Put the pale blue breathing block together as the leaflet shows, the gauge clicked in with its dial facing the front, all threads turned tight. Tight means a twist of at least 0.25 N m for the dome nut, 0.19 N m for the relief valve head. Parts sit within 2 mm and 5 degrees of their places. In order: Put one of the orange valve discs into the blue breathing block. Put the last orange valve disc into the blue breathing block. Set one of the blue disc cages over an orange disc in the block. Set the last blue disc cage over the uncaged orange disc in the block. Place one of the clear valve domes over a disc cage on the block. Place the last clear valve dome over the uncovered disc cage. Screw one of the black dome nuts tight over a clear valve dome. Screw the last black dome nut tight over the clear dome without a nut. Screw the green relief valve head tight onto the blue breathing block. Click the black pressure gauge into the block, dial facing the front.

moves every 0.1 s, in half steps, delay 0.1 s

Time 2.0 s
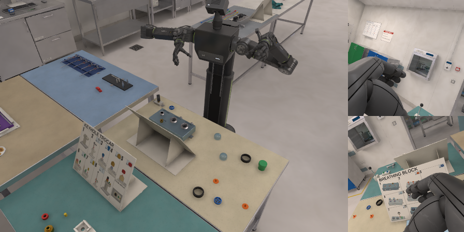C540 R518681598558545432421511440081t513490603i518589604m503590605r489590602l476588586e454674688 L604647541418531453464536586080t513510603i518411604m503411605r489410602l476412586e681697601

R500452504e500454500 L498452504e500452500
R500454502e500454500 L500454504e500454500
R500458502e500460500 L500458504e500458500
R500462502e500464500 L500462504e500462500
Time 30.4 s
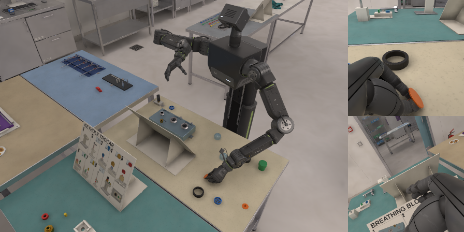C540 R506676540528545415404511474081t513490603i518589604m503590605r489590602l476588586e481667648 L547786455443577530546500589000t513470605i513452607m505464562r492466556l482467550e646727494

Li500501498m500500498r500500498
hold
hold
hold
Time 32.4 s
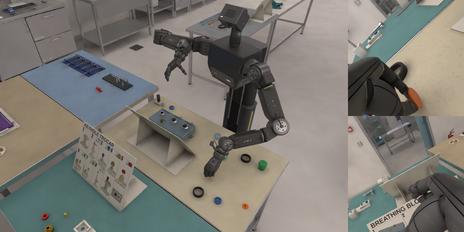C540 R506677540528545415404511474081t513490603i518589604m503590605r489590602l476588586e481667648 L547782456492599491568512572000t513470604i513452605m505463560r492466553l482467548e639728492

L497498506469514469500
L497500506469514469500
L497500506469514469500
L497500506469514469500
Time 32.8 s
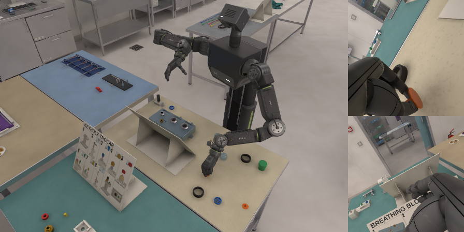C540 R506676540528545415404511474081t513490603i518589604m503590605r489590602l476588586e481667648 L546781456509596472576512564000t513470604i513452605m505463560r492466553l482467548e635730492

L497502506471514468500
L499502506471512470500
L499502506469512471500
L499502506469512471500
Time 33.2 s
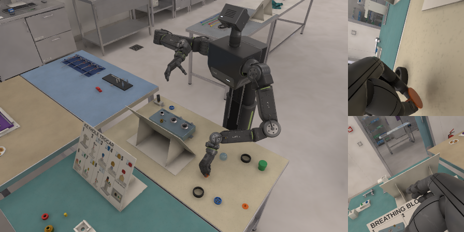C540 R506677540528545415404511474081t513490603i518589604m503590605r489590602l476588586e481667648 L546782456523585453583507555000t513470604i513452605m505463560r492466553l482467548e630732493

L498502504471512472500
L499504506478510476500
L500508504484508483500
L500512504
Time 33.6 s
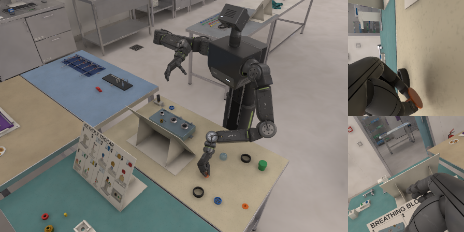C540 R506677540528545415404511474081t513490603i518589604m503590605r489590602l476588586e481667648 L546782456533571437588502548000t513470604i513452605m505463560r492466553l482467548e626734494

L502512502498502496500
L502506502
hold
hold
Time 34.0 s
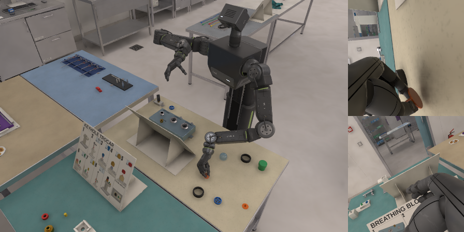C540 R506676540528545415404511474081t513490603i518589604m503590605r489590602l476588586e481667648 L546784456534567434589500546000t513470604i513452605m505463560r492466553l482467548e625734495

L500502502
L500504500
hold
hold
hold
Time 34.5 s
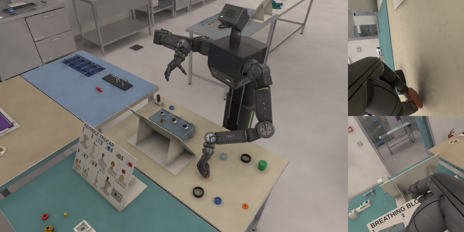C540 R506677540528545415404511474081t513490603i518589604m503590605r489590602l476588586e481667648 L546784456534567434589500546000t513470604i513452605m505463560r492466553l482467548e625735495

Lt500498500i500502500m500500499l500500499
Lt500499500i500501500
Lt500501500i500499500m500500501l500500501
Lt500501500m500500501l500500501
Lt500502500i500498500
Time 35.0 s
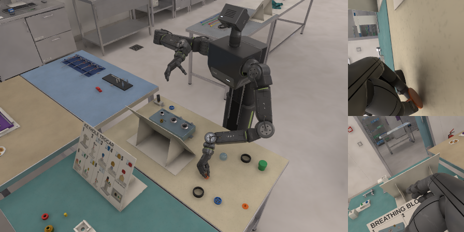C540 R506677540528545415404511474081t513490603i518589604m503590605r489590602l476588586e481667648 L546784456534567434589500546000t512470605i513452606m505463560r492466553l482467548e625735495

Lt500503500i499497500
Lt500506500i499494500
Li499494500m500500501r500500501
Li500495500r500500502l501500501
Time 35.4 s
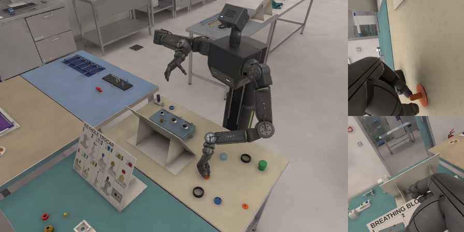C540 R506677540528545415404511474081t513490603i518589604m503590605r489590602l476588586e481667648 L546784456534567434589500546005t512474605i513449605m505463560r492466553l482467549e625735495

Lt500502500m500500501
Lm500500501
hold
hold
Lr500500501
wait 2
L502496504
L499480510e497494492
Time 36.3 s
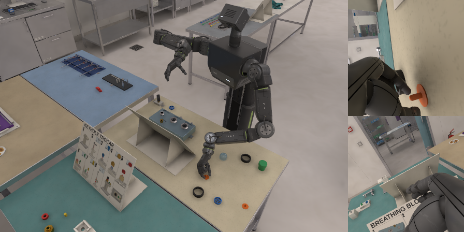C540 R506677540528545415404511474081t513490603i518589604m503590605r489590602l476588586e481667648 L546784456534567434589500546012t512478605i513444605m505463562r492466556l482467550e625735495

L493464517
L490456519
L492460519
L495472512
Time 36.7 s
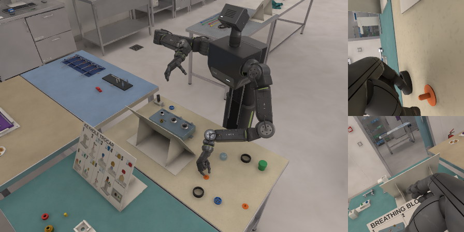C540 R506677540528545415404511474081t513490603i518589604m503590605r489590602l476588586e481667648 L545780459534567434589500546012t512478605i513444605m505463562r492466556l482467550e624734494

hold
hold
hold
R502498502
R502492502e500494500 L502492502e498492500
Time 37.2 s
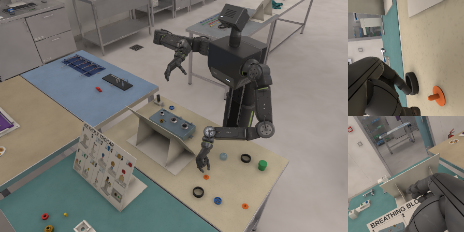C540 R506677540528545415404511474081t513490603i518589604m503590605r489590602l476588586e481667648 L544776460534567434589500546012t512478605i513444605m505463562r492466556l482467550e624733493

R502478502e500480500 L502478502e498480500
R502462502e500464500 L502462502e498464500
R502448502e500452498 L502448502e498452498
R502436502e500444498 L502436502e498446496
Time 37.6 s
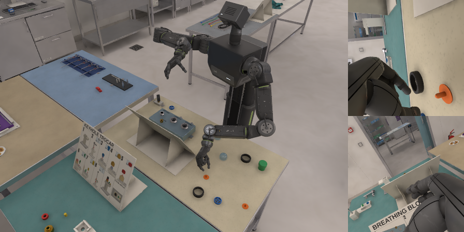C540 R506672540528545415404511474081t513490603i518589604m503590605r489590602l476588586e481664648 L544772460534567434589500546012t512478605i513444605m505463562r492466556l482467550e624730493

R502440502e500446498 L500440500e498448498
R502446502e500450498 L500446500e498450500
R502448502e500450498 L502448500e498450500
R502448502e500450500 L502448502e498450500
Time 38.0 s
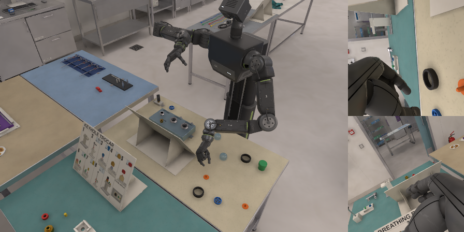C540 R506661540528545415404511475081t513490603i518589604m503590605r489590602l476588586e481654648 L544761460534567434589500546012t512478605i513444605m505463562r492466556l482467550e624721493

R502450502e500450500 L502450502e498450500
R502452502e500452500 L502450502e498450500
R502450502e500452498 L502448502e498450500
R502448502e500452498 L502448502e498450500
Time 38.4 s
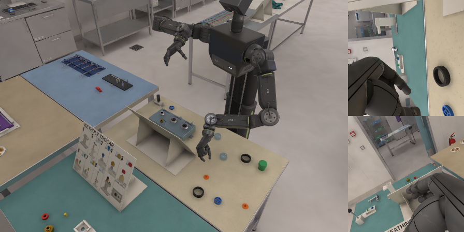C540 R506652540528545415404511474081t513490603i518589604m503590605r489590602l476588586e481645648 L544752460534567434589500546012t512478605i513444605m505463562r492466556l482467550e624711493

R502452502e500452498 L502452502e498452500
R502462502e500458500 L502462500e496454502
R502478502e500472500 L502478500e496470502
hold
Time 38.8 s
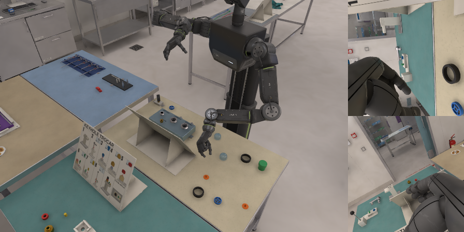C540 R506644540528545415404511474081t513490603i518589604m503590605r489590602l476588586e481637648 L544744460535567434589500546012t512478605i513444605m505463562r492466556l482467550e624703493

L500498502
hold
hold
hold
B500502500
